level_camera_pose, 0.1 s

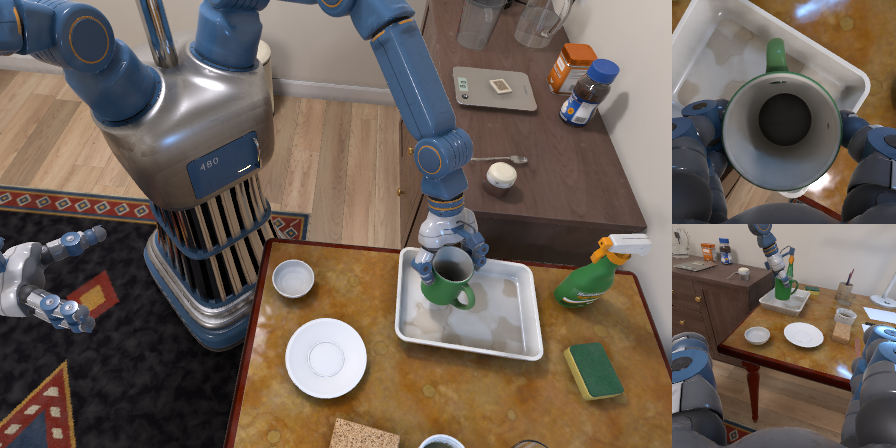R -327 571 307, 98 12 17, 18 -5 -98, 115, tips 0 -72 116, 15 70 117, -15 70 117. L 246 684 406, 21 87 -44, -90 -1 -44, 69, tips 0 46 115, 15 -46 117, -16 -46 117. Camera 1568, 5 81 58, 100 -6 0
R418643327598512517518495402115t500500500i500500500m500500500 L562671352521587456410499456069t500500500i500500500m500500500

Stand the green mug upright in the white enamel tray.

L562672351521587456410499456055t500474493i499522495m501524495
